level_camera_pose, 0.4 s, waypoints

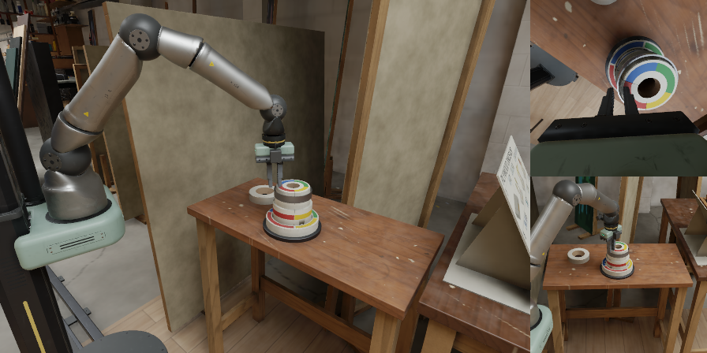R 29 344 846, 3 100 0, 100 -3 9, 16. Base. Camera 502, 0 36 93, 100 0 0
R507586462503600500600497509016 B500500500

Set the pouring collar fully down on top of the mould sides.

R507583463504600500600497509016
